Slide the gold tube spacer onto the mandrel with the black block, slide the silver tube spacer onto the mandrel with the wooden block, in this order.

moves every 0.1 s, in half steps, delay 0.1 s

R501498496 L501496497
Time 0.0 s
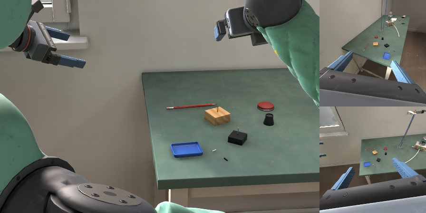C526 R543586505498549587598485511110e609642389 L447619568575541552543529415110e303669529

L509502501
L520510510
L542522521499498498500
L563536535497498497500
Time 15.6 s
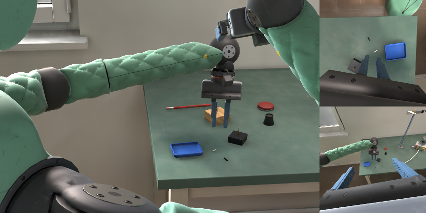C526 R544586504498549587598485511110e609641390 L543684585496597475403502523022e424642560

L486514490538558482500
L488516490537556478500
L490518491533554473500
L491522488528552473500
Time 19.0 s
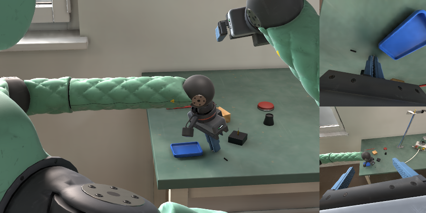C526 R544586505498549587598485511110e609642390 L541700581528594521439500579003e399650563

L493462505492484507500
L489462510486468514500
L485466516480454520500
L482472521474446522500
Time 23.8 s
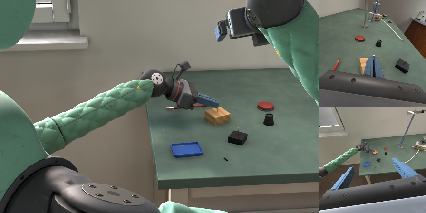C526 R544586505498549587598485511110e609642389 L546687628593535506507500400003e396684547

hold
L497494499501498508500
L497492499500498517500
L497488499499500520500
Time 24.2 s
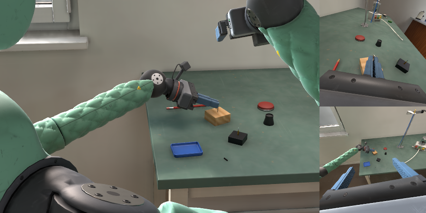C526 R544586505498549587598485511110e609642389 L546687628593537507507500400003e396683547

L496490499499500520500
L495498498498500513500
L496500499
hold
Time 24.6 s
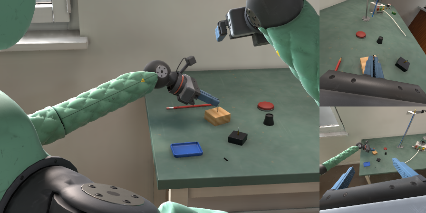C526 R544586505498549587598485511110e609642389 L546686629587548507508500400003e396677551

L497500499
hold
hold
hold
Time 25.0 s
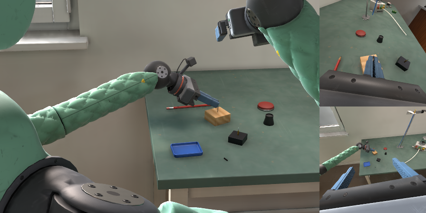C526 R544586505498549587598485511110e609642389 L546687628587549506507500400003e396677551

hold
L497498499
L497502499
L497504499
L497506499
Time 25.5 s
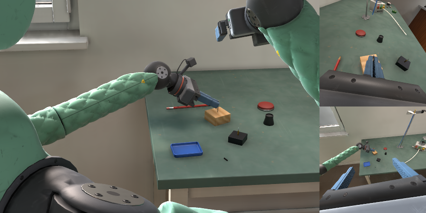C526 R544586505498549587598485511110e609642389 L546687628587549506507500400003e396677551

L497508499
L497508499
L497508499
L497508499
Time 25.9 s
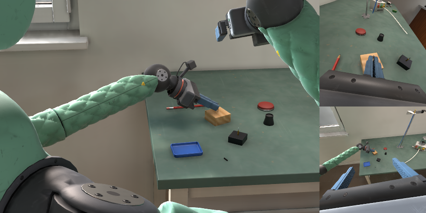C526 R544586505498549587598485511110e609642389 L546690628587549506507500400003e396678550

L497506499
L497502499
hold
hold
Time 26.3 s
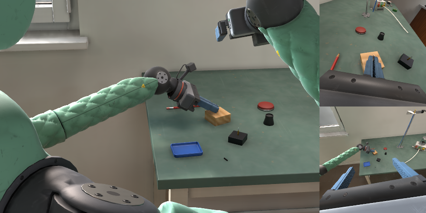C526 R544586505498549587598485511110e609642389 L546691628587549506507500400003e396679550

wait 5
L496496501500500500519
hold
L497496499
hold
L497492499
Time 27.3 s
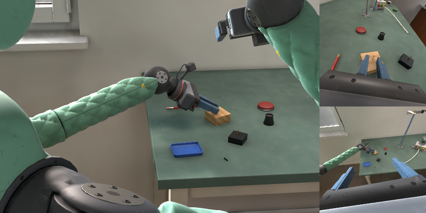C526 R544586505498549587598485511110e609642389 L546691628587549506507500400022e396679550

L497482499
L497472499
L497464499
L489452500500500500503e512490504
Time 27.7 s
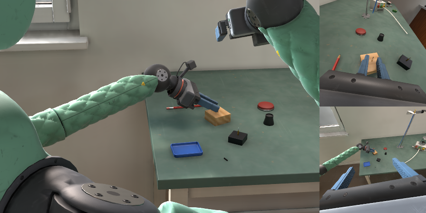C526 R544586505498549587598485511110e609642389 L546689628587549506507500400022e396678551

L476438498e498488507
L458428496499500498510e479484512
L441424496
L435428496500500500506
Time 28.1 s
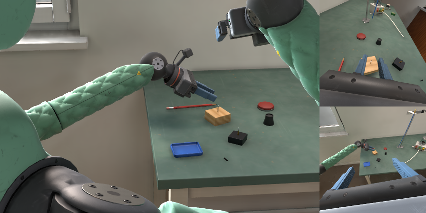C526 R544586505498549587598485511110e609641389 L542678628587549506508500400032e392675553

L443442495
L456456495
L469470496
L482480498
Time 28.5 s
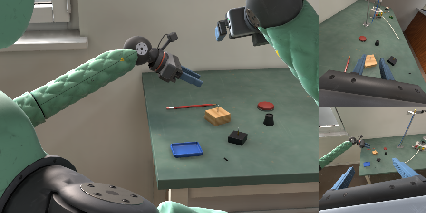C526 R544586504498549587598485511110e609642389 L531666627587549507508500400038e381672555

hold
L497494497500502500503
hold
L499496498
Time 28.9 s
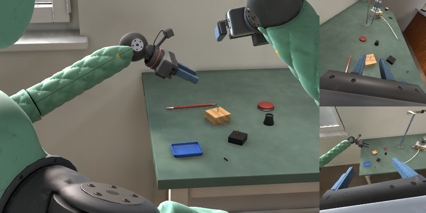C526 R544586505498549587598485511110e609642389 L529664627587549506507500400038e379671555

hold
hold
hold
hold
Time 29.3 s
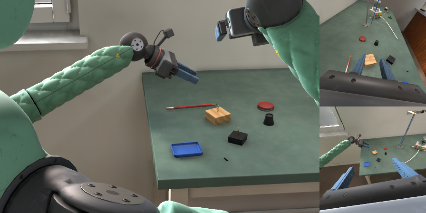C526 R544586505498549587598485511110e609641389 L529664627587549506507500400041e380671555

hold
hold
L499498498
hold
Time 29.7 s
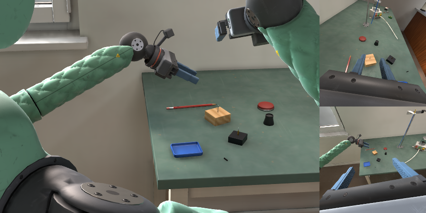C526 R544586505498549587598485511110e609641389 L529664627587549506507500400041e380671555

hold
hold
hold
hold
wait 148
done
